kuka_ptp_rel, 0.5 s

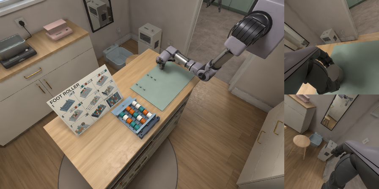R joints -30 114 127 40 -34 81, 487 -386 1201, 0 0 -100, 100 0 0, 96, tips 15 -12 123, 26 105 124, 5 106 125, -16 106 122, -40 102 103. L joints 10 -1 84 24 -66 -44, 511 190 881, 0 0 -100, -77 64 0, 42, tips 14 -18 124, 23 -75 125, 5 -74 125, -12 -41 58, -27 -38 53. Torso joints 782. Base. Camera -97 994 1837, 43 -40 -81, -68 -73 0

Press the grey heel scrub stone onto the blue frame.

L: PTP_REL {A1 -6.13, A2 7.87, A3 11.41, A4 -6.05, A5 2.10, A6 25.98}
L: GRIP(27.2)
L: SET_ring({ring_x -0.1, ring_y -0.9, ring_z -1.6})
L: SET_little({little_x -0.1, little_y -0.9, little_z -1.4})
